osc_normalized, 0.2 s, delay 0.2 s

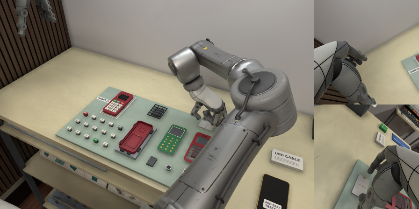R 667 -280 34, 0 0 -100, -19 -98 0, 32, tips 14 17 124, 16 84 125, 7 47 80, -10 43 72. L 595 262 323, 0 0 -100, -100 0 0, 104, tips 9 10 133, 25 -112 135, 7 -113 135, -11 -113 131. Camera 25 -299 628, 73 23 -65, 32 -95 2

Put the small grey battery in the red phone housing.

[-0.002, 0.005, -0.004, 0.000, 0.000, 0.000, 0.38, 0.000, 0.000, 0.000, 0.000, 0.000, 0.000, 0.000, 0.000, 0.000, 0.000, 0.000, 0.000, 0.000, 0.000, 0.000, 0.000, 0.000, 0.000, -1.00, 0.000, 0.000, 0.000, 0.000, 0.000, 0.000, 0.000, 0.000, 0.000, 0.000, 0.000, 0.000]
